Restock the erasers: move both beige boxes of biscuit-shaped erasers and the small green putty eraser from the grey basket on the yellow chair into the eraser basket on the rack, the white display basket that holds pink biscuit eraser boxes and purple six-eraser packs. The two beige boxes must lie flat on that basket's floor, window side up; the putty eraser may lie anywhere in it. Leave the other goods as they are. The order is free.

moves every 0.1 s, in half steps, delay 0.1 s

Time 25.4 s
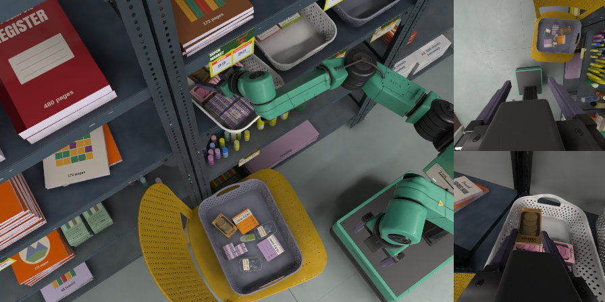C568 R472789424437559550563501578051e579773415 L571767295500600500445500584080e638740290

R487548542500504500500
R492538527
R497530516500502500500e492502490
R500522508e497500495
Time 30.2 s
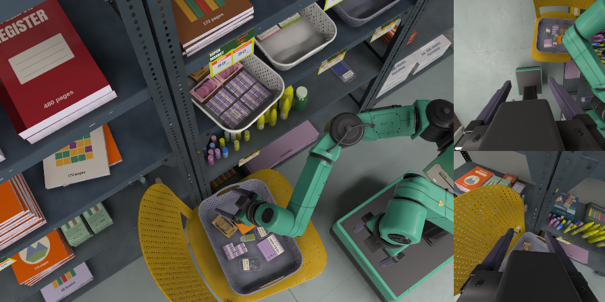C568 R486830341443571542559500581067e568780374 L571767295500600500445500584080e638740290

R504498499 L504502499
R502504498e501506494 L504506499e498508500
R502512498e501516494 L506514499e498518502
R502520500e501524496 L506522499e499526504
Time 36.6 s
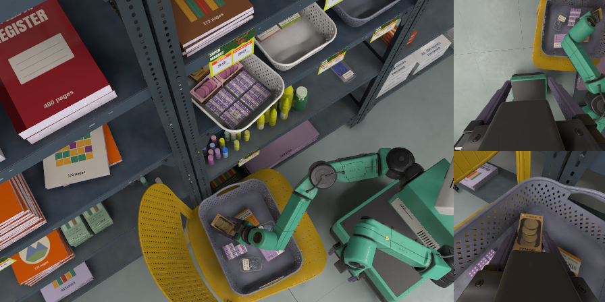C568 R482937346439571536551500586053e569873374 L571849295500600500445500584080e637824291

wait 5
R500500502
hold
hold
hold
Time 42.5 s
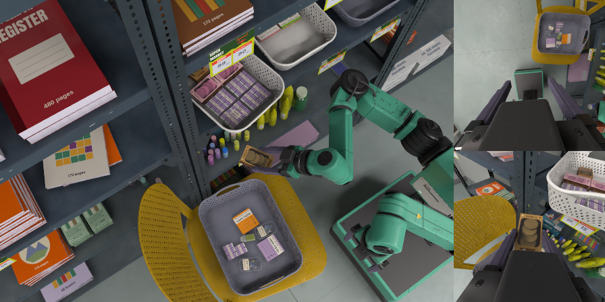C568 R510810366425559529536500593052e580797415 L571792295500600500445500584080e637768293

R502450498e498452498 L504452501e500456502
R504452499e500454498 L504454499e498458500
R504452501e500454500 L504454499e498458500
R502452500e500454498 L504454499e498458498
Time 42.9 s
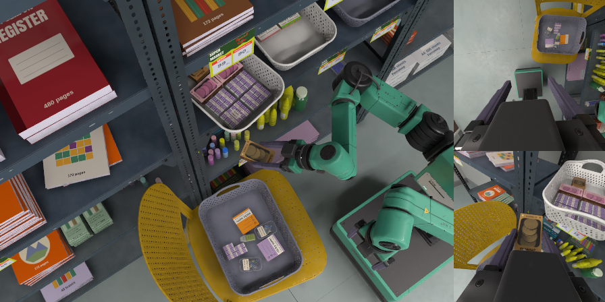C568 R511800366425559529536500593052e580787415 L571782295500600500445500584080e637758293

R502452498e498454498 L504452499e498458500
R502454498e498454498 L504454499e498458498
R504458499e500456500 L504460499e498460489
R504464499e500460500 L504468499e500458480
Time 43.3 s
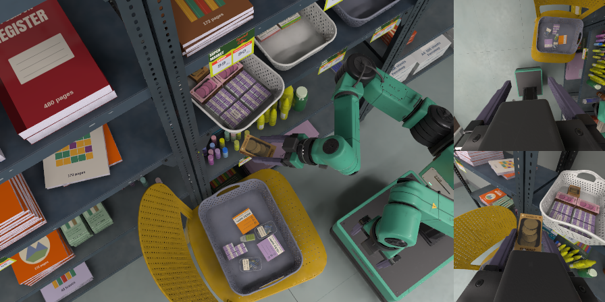C568 R510790366425559529536500593052e580777415 L571772295500600500445500584080e637748292

R502472498e500470500 L504476499e501468486
R502482498e500482500 L504482499e498482498
R504490501
L504496501
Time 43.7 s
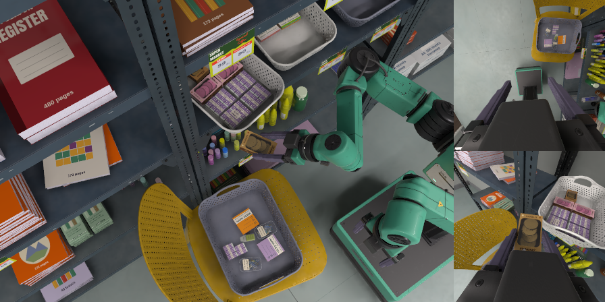C568 R511785366425559529536500593052e580770415 L571767295501600500445500584080e638741289

hold
hold
R502494502
R491492523500502500500
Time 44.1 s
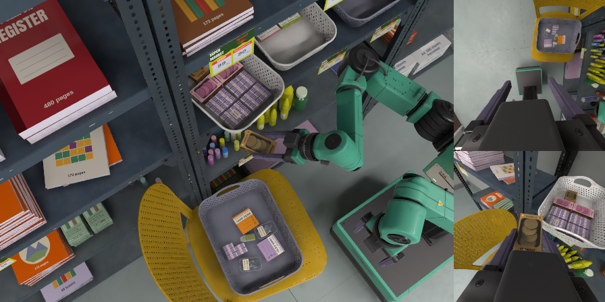C568 R511785366425559529536500593052e580770416 L571767295501600500445500584080e637741290

R481488549500504498500
R472486574500506498500
R467484585500508498500
R468486581500508500500
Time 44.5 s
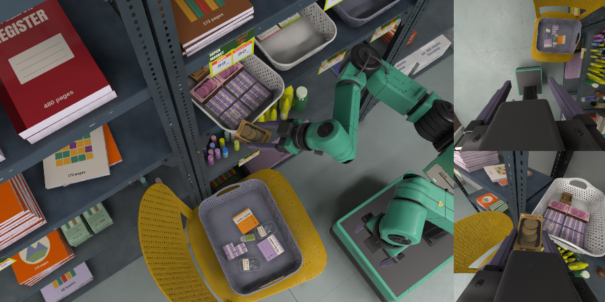C568 R506783375426561531538500592052e582772419 L571767295500600500445500584080e637741290

R472488574500508500500
R472490574500508500500
R472492580498508500500
R470498592498510500500
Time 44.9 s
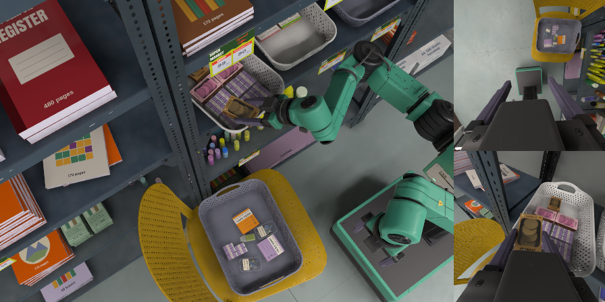C568 R499781392429562534544500590052e585775423 L571767295500600500445500584080e637741290

R468502599498510500500
R468504601498510500500
R468506601500510500500
R470512602500510500500
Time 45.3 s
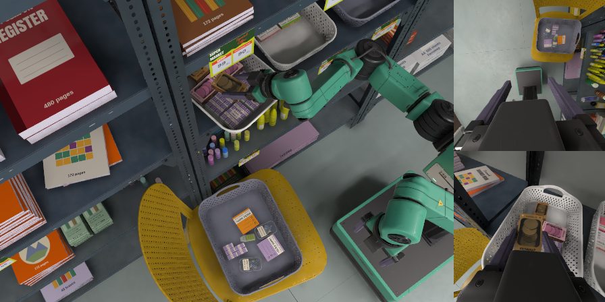C568 R491782413433564538550501587052e588777425 L571767295500600500445500584080e637741290

R470518600500510500500
R472524592498510500500
R473532584500510500500
R475544576500510498500
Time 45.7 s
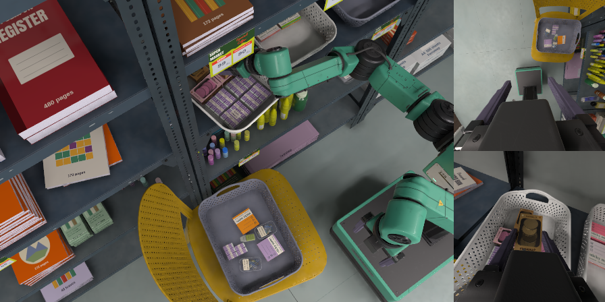C568 R483787434437565542556501583052e587777425 L571767295500600500445500584080e637740290

R477554569500508498500e487496485
R483550550500506498500e492494488
R491538533502504500500
R496528520
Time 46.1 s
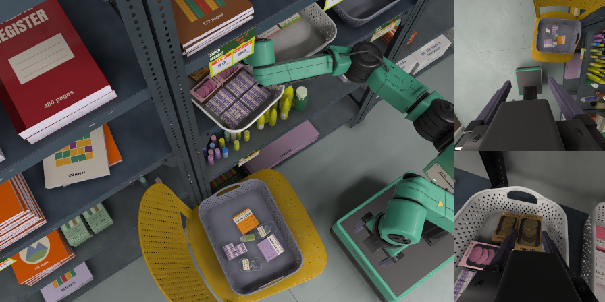C568 R477798449441567546561499579052e585776423 L571767295500600500445500584080e638740289

R497524512500502500500
R498520508
R501516504
R502510500
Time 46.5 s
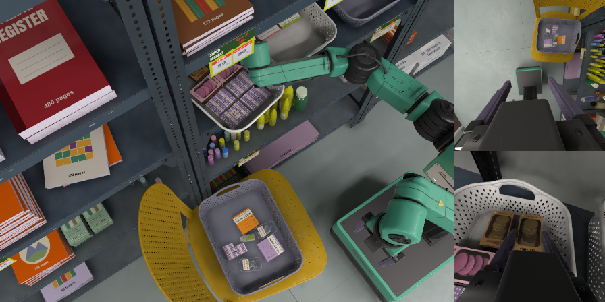C568 R476804452442566547563499578052e584777422 L571767295500600500445500584080e638740290

R504504499500500500510
R504500499500500500509
hold
hold
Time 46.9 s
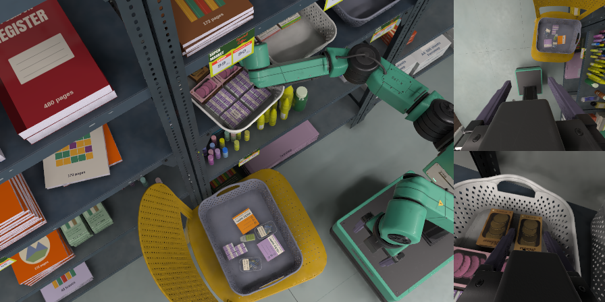C568 R476806453442566547563499578062e585777422 L571767295500600500445500584080e638740290

hold
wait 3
R505496497
hold
R504496499
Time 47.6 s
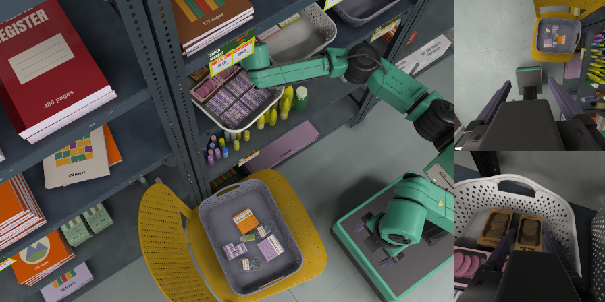C568 R476806452442566547562499578061e585777422 L571767295501600500445500584080e638740290

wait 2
R506488491
R508476481
R511466470500498502500
R511460457502496502500
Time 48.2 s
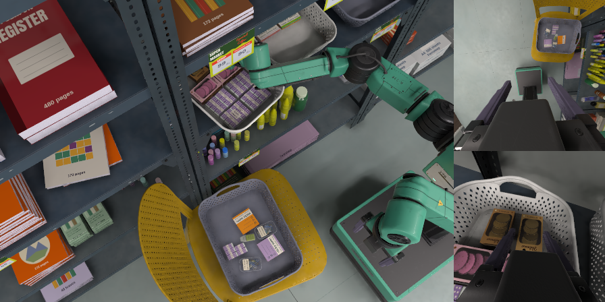C568 R476804451442566547563499578061e585777423 L571767295501600500445500584080e638740290

R515452440502494502500
R519446422502492500500
R523446411502490500500
R527450404502490500497
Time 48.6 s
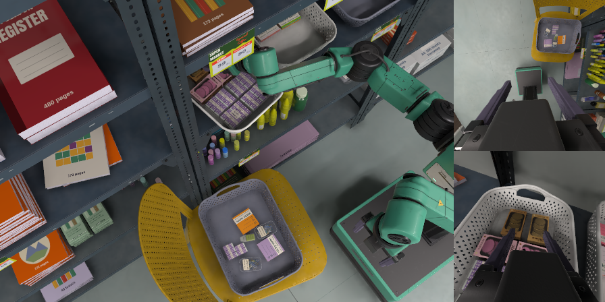C568 R479794439439565545559499581061e586777424 L571767295501600500445500584080e638740290

R528458400502490498500
R528466398503488497492
R529474396501488494500
R530482392501488494496
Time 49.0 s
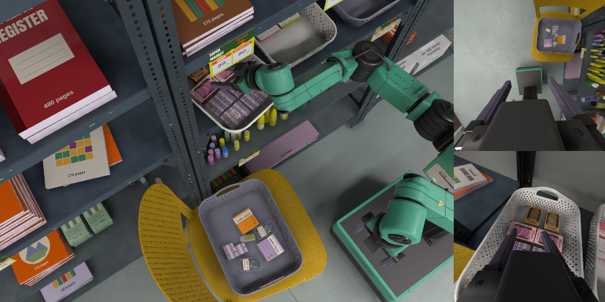C568 R485785418436564542552497585053e585775423 L571767295501600500445500584080e637740290

R532490392501488494500e484478478
R532494392501488494496
R534500393501488494500
R534510393501486494500
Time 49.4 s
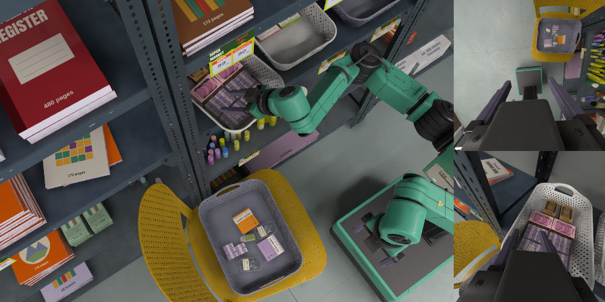C568 R491782395434566537544494589045e582772419 L571767295501600500445500584080e638740290

R533520397501486494500
R532530401500486492500
R530548408500486492500e485492474
R528564418500484492497
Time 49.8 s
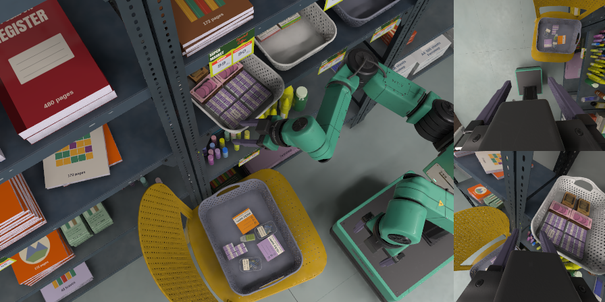C568 R498787373434568531535491593045e578770413 L571767295501600500445500584080e638740290

R526578430498484491497
R523588442498484491500
R519594449496484491500
R518600457496484491500
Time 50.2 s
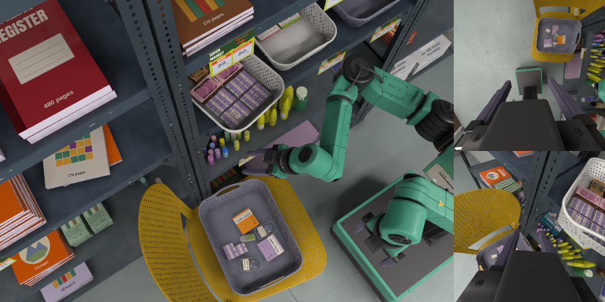C568 R503803358435572524524490597042e576771409 L571767295500600500445500584080e637740290

R516602463496484491500e495518495
R518602465496484491500
R517602469496486491500
R517604471496486491500
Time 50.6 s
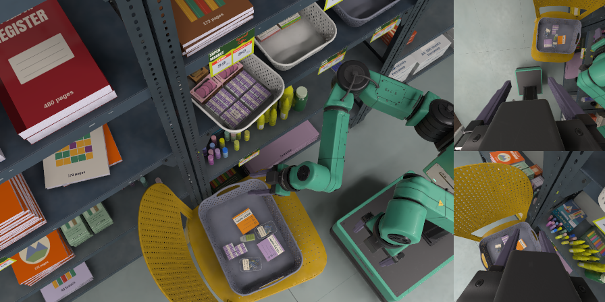C568 R506825350438577515512491599042e575776408 L571767295500600500445500584080e638740290

R516604473495486493500
R516604475495484493500e492524488
R515604477495484493500e493522484
R515602479495486493500
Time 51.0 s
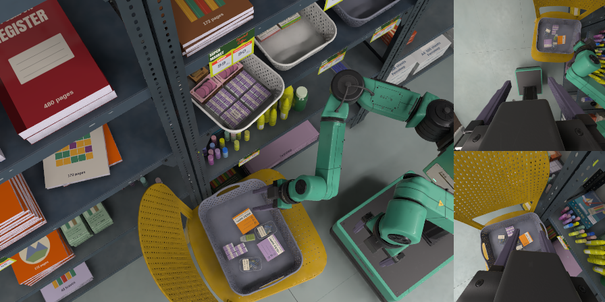C568 R510849344442581507502493600042e573781406 L571767295500600500445500584080e637740290

R515604479495486493500
R515604479495484493500
R517604479493484492500
R516600481493486494500e496536471
